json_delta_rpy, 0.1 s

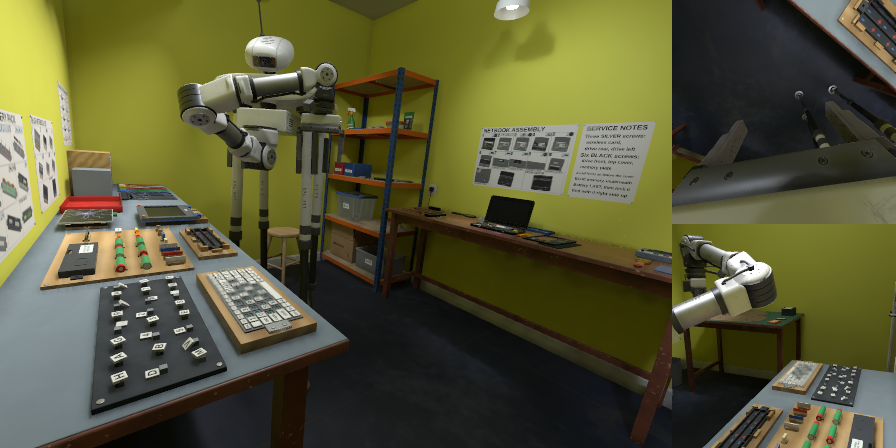R 475 287 286, 0 0 -100, 0 -100 0, 110. Base. Camera 1386 487 284, -97 -14 -21, -16 98 8

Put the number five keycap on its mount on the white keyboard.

{"base": {"forward": 0.6, "left": 5.3, "turn_left": -0.3}}
